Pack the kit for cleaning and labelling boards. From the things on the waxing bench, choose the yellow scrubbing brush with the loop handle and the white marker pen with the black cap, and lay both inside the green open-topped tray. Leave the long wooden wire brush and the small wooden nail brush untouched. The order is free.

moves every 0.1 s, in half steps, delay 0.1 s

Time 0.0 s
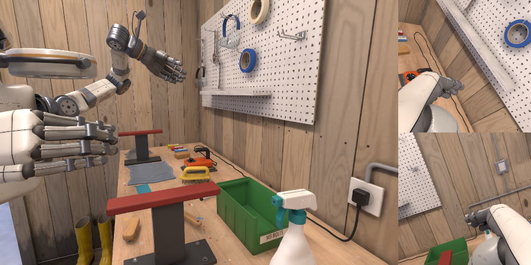C512 R454521324529541587593465486096t515488623i521606624m504606625r487607622l472604602e369558285 L486483442590541488497479402096t515512623i521394624m504394625r487393622l472396602e416491474

hold
Lm500502500
Li498500500m500519499r500511501l500502501
Li496500500m500544485r500542494l502524507
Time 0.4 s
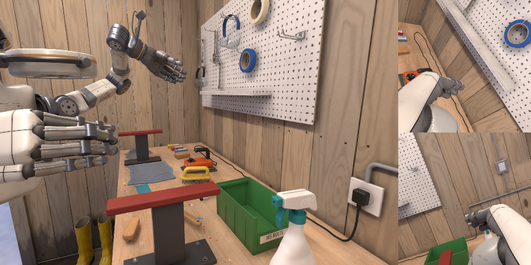C512 R454521324529541587593465486096t515488623i521606624m504606625r487607622l472604602e369558285 L486483442590541488497479402096t515512623i521394624m504398625r487395622l472396602e416491474

Li495500500m502556462r502564467l506554496
Li496500500m502543456r503553448l507562468
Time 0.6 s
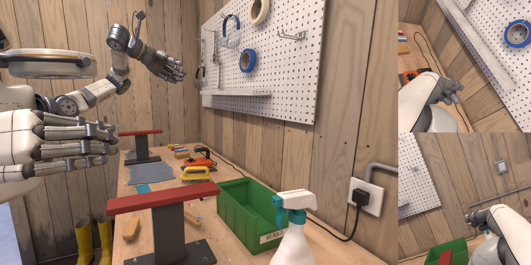C512 R454521324529541587593465486096t515488623i521606624m504606625r487607622l472604602e369558285 L486483442591541488497479402082t515512623i518394624m504437611r488435615l474421609e416491474

Lm502520467r502525452l504540454
Lm501505486l502513464
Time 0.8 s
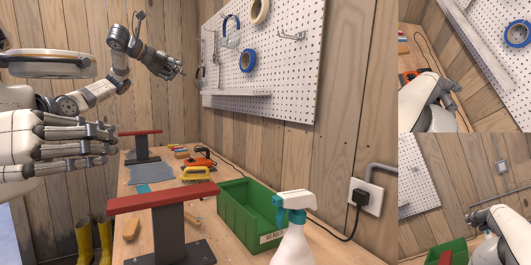C512 R454521324529541587593465486096t515488623i521606624m504606625r487607622l472604602e369558285 L486483442591541488497479402072t515512623i516395624m506456582r490460575l478462578e416491474

Lm500501493
Lm500500495r500500498
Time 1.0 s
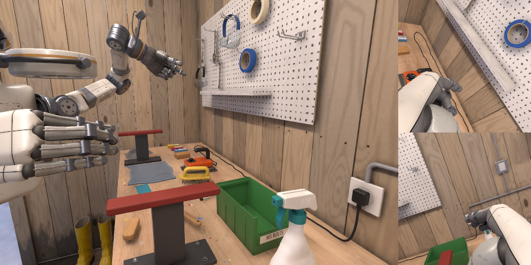C512 R454521324529541587593465486096t515488623i521606624m504606625r487607622l472604602e369558285 L486483442591541488497479402072t515512623i515395624m506457578r490460567l478461564e416491474

Lr500500499l501500498
L504504505499498502500
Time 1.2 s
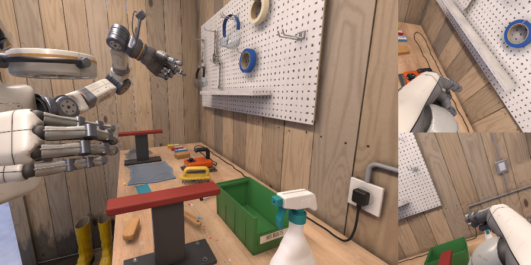C512 R454521324529541587593465486096t515488623i521606624m504606625r487607622l472604602e369558285 L486483442591541488497479402072t515512623i515395624m506457574r490460567l479461563e416491474

L508512513495496504500l500500498
L512520521492494504500l500500498
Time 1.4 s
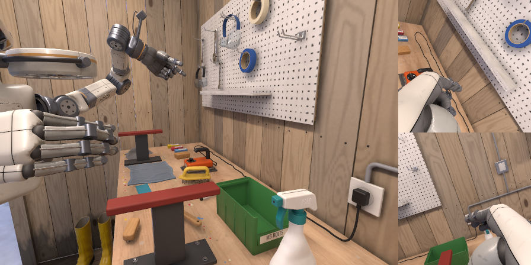C512 R454521324529541587593465486096t515488623i521606624m504606625r487607622l472604602e369558285 L487484443590542489499477403072t515512623i515395624m506457574r490460566l479461562e417492474

L516528529491492506500e501518506
L522536535489490509500l500500498e498516506
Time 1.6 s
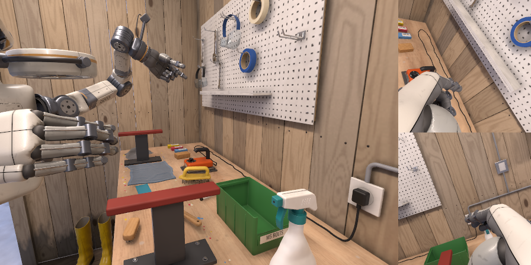C512 R454521324529541587593465486096t515488623i521606624m504606625r487607622l472604602e369558285 L489487446590543490502474404072t515512623i515395624m506457574r490460566l478461561e417494475

L524544539486488512500e504522505
L526556543485484514500e508530506
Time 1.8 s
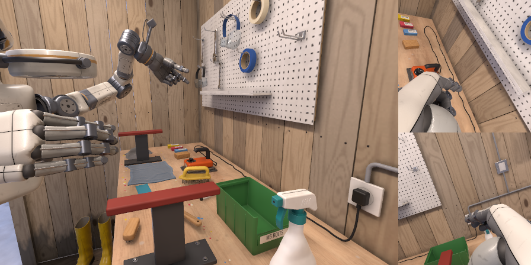C512 R454521324529541587593465486096t515488623i521606624m504606625r487607622l472604602e369558285 L491492450588547491507469405072t515512623i515395624m506457574r490460566l478461560e417497476

L529568545484482516500e508534506
L530578544483484517500e510534503
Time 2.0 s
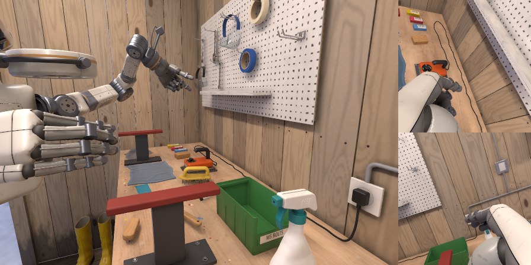C512 R454521324529541587593465486096t515488623i521606624m504606625r487607622l472604602e369558285 L494500455586551494515464408072t515512623i515395624m506457574r490460566l478461560e418500476

L530588541482484519500e513542502
L529596538483482520500e518544498
